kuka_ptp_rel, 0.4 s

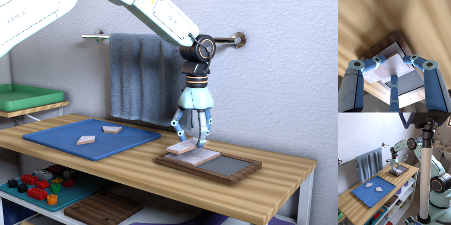R joints -5 40 73 -1 55 50, 582 54 57, 0 0 -100, 72 -70 0, 50, tips 0 -32 146, 26 15 145, -32 17 146. Torso joints 174. Base. Camera -7 -793 369, 50 84 -22, 86 -51 1

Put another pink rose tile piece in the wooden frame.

PTP_REL {A1 7.26, A2 5.23, A3 -10.70, A4 1.89, A5 5.53, A6 -6.93}
GRIP(35.0)
SET_index({index_x 1.6, index_y 0.0, index_z 1.0})
